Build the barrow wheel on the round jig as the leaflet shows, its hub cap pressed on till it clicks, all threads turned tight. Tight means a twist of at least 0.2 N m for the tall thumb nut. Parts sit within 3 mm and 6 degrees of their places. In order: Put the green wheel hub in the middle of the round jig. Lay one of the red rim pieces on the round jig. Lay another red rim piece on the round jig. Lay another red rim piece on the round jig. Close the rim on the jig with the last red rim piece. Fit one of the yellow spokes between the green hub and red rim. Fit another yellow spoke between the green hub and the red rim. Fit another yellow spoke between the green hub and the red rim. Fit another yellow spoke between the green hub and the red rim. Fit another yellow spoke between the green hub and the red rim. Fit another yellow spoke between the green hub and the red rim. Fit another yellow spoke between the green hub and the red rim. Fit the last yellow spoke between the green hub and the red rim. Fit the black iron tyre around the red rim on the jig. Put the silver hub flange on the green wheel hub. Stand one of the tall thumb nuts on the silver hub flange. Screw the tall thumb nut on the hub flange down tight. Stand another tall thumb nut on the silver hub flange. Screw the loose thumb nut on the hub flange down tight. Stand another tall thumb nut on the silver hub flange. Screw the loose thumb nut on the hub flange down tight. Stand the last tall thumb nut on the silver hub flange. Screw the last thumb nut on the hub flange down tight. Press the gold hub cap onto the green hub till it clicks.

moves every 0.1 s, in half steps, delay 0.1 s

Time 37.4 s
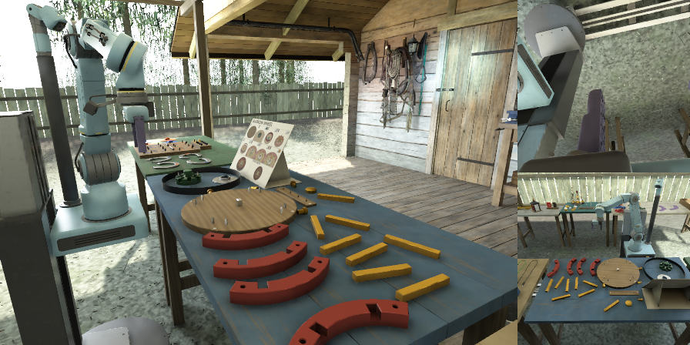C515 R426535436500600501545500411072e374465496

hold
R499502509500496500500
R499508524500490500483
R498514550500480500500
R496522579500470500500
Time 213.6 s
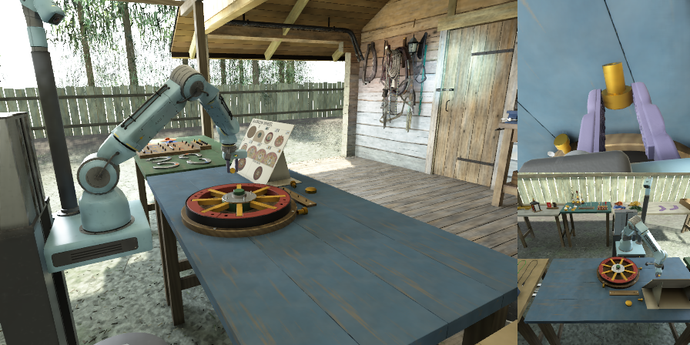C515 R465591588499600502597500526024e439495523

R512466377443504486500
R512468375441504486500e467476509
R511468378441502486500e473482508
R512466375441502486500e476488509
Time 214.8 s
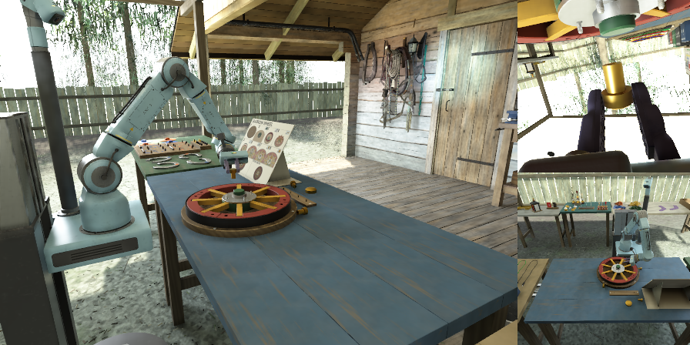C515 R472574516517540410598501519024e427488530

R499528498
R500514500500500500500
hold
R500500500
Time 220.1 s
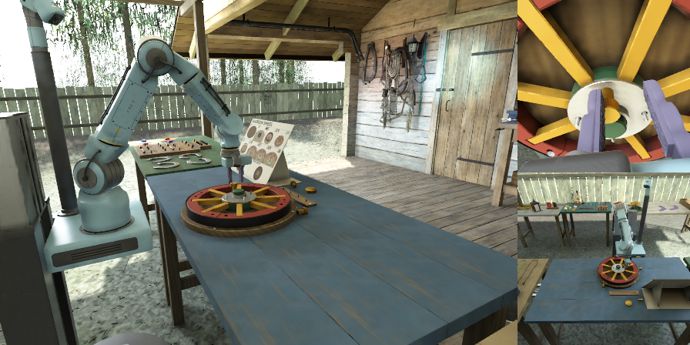C515 R474585523499600500585501553034e428479486

R531500492
R527500477
R519500467
R512500465
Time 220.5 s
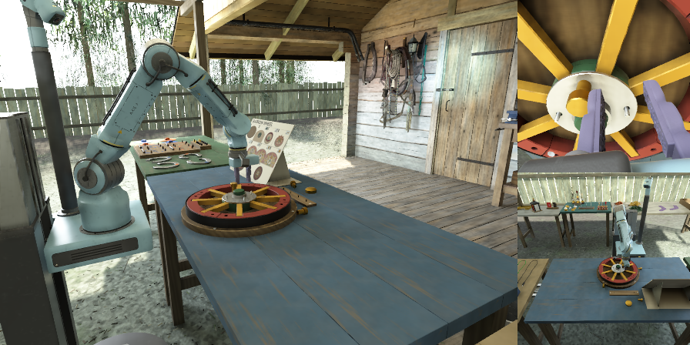C515 R480585520499600501585500553034e430480484

R497500469
R480500471
R469500480
R464500490
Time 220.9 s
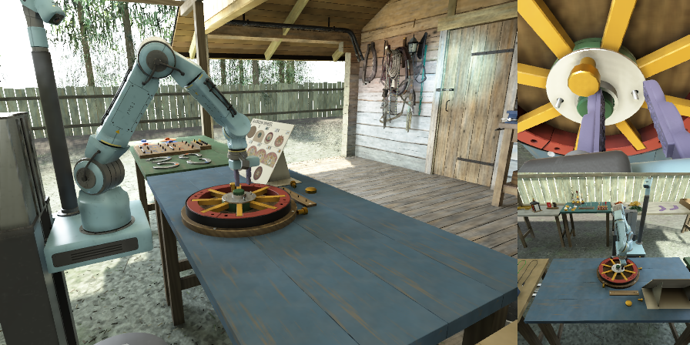C515 R478585514500600500585500552034e428479481

R467500509
R470500527
R479500540
R488500537
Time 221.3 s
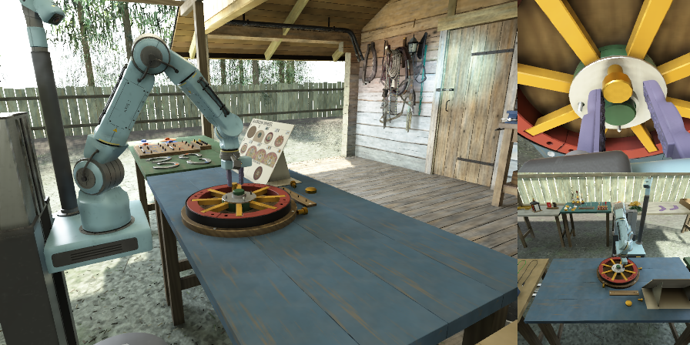C515 R471585517499600500585501552034e425477483

R504500533
R520500531
R535500523
R538500509
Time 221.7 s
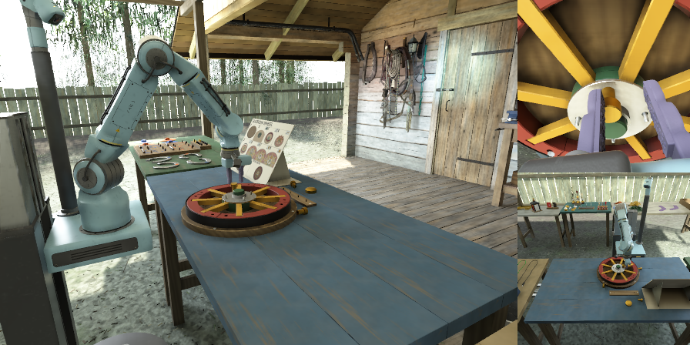C515 R474585523499600500585501552034e428479486

R531500492
R528500478
R521500466
R512500463
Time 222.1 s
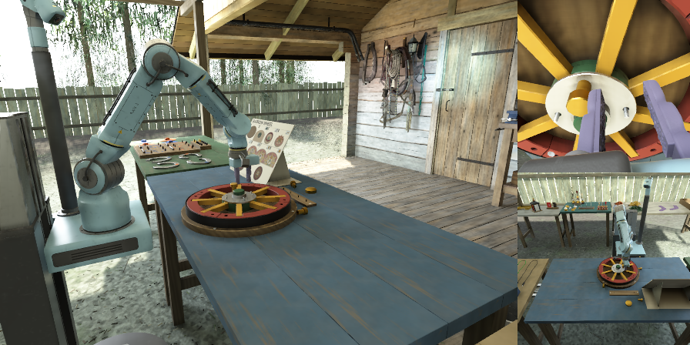C515 R480585521499600501585501553034e430480485

R496502467
R480500471
R469500480
R464500490
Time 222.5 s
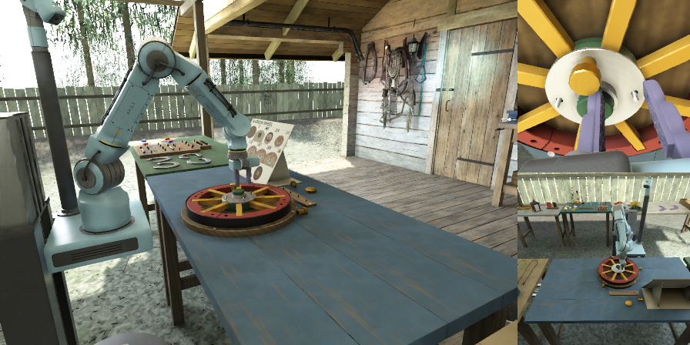C515 R478585514500600500585500552034e427479481

R466502507
R470500527
R478500538
R489500539
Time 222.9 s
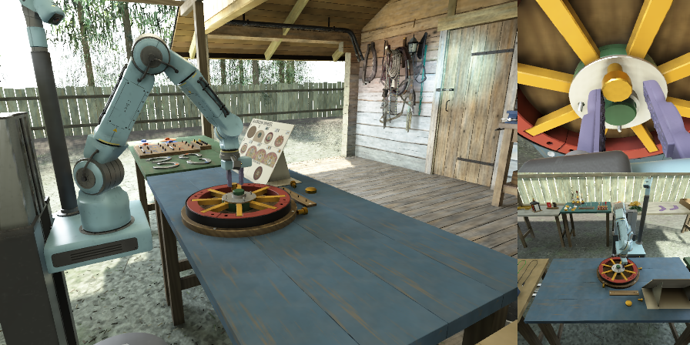C515 R471585517499600500585501552034e425477483

R504500533
R521500533
R535500525
R538500509
